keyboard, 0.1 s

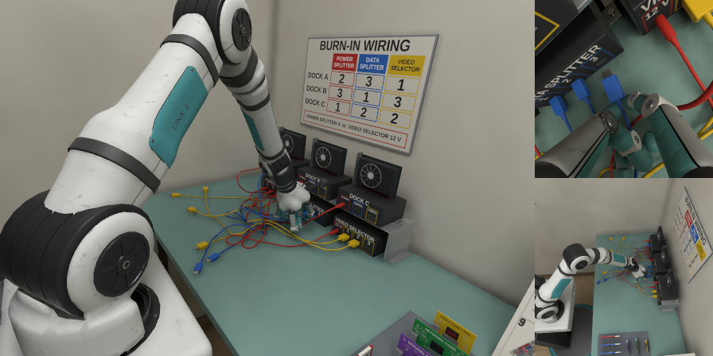R 142 465 859, 43 85 31, -69 53 -49, 39, tips 0 28 99, 7 -1 146, 16 22 108, -16 22 108, -9 -2 147. Base. Camera 1305, 2 36 93, 100 -6 0

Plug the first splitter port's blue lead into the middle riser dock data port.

> a4 r21 s2 x1
